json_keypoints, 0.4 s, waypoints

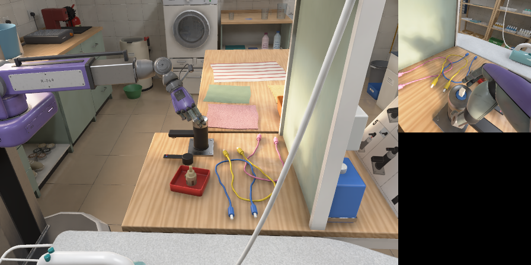R 792 -4 136, 45 14 -88, 26 -96 -2, 66, tips 15 6 122, 23 87 123, 7 87 123, -9 30 75, -18 31 67. Base. Camera 860 -1009 670, -6 86 -51, 100 5 -3
{"arm": {"points": [737.8, -20.3, 241.8, 780.5, 37.9, 136.6, 803.3, -45.5, 135.2], "thumb": [14.7, 5.7, 121.9], "index": [23.4, 87.1, 123.0], "middle": [6.5, 87.2, 123.1], "ring": [-8.7, 30.5, 74.9], "little": [-18.0, 31.4, 66.5]}, "base": [0.0, 0.0, 0.000]}

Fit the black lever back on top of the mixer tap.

{"arm": {"points": [724.9, -42.3, 267.8, 769.7, 11.6, 163.3, 789.3, -61.4, 161.4], "thumb": [14.7, 10.7, 121.8], "index": [23.4, 81.8, 122.9], "middle": [6.5, 81.8, 123.1], "ring": [-8.9, 31.3, 77.8], "little": [-17.9, 32.3, 70.4]}, "base": [-0.1, -0.3, -0.001]}
